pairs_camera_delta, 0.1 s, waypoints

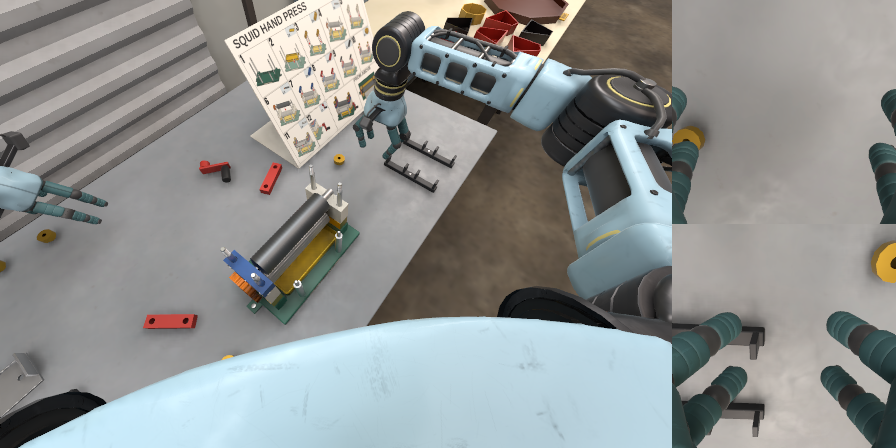R 102 -193 613, 0 47 88, -82 -50 27, 47, tips 18 -31 131, 19 32 131, -19 31 131, -19 -31 131. L -541 -36 511, -3 22 97, 99 16 0, 108, tips 18 62 131, 19 -62 131, -19 -63 131, -19 63 131. Base. Camera 533, 0 -47 -88

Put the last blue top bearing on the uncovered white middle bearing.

R: position x=+0 y=+0 z=+0 rotation rx=-0.1 ry=+0.3 rz=+0.4 grip=+1 thumb thumb_x=+0 thumb_y=-1 thumb_z=+0 index index_x=+0 index_y=+0 index_z=+0 middle middle_x=+0 middle_y=-1 middle_z=+0 ring ring_x=+0 ring_y=+1 ring_z=+0 | L: position x=-22 y=-5 z=-39 rotation rx=+7.2 ry=-4.8 rz=-17.0 grip=-1 index index_x=+0 index_y=+0 index_z=+0 middle middle_x=+0 middle_y=+0 middle_z=+0 ring ring_x=+0 ring_y=-2 ring_z=+0 | base forward=+1 left=+0 turn_left=+0.0
